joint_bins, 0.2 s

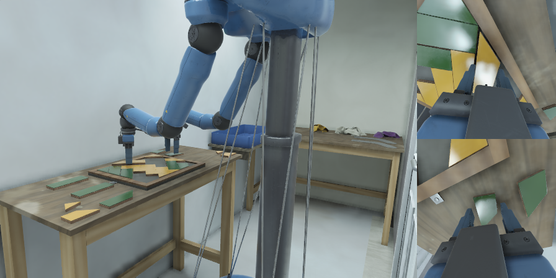R joints 1 21 81 0 -102 -78, 564 -223 21, 0 1 -100, 97 -22 0, 62. L joints -15 26 76 0 -102 59, 571 89 30, 0 1 -100, 70 -71 -1, 49. Torso joints 746. Base. Camera -450 1064 388, 51 -84 -18, -85 -52 2

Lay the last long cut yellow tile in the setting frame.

128 128 124 128 132 128 169 129 128 126 128 130 127 107 128 128 128 128
